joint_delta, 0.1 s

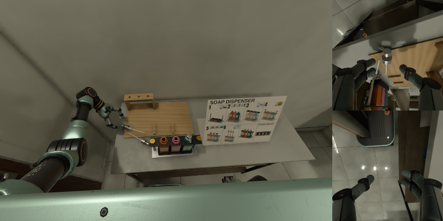R joints -58 31 134 17 -72 22, 130 -303 853, 0 0 -100, 100 0 0, 60, tips 0 -39 145, 12 38 146, -12 38 146. L joints 33 15 51 39 -101 151, 529 265 880, -18 -48 -86, 93 -36 0, 52, tips 0 35 145, 12 -34 146, -12 -34 147. Torso joints 830. Base. Camera 123 -4 1580, 56 -3 -83, -5 -100 0

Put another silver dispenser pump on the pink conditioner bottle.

R500500500500500500501t500500500i500501500m500501500 L495494492495513496501t500500500i500500500m500500500 B500500500
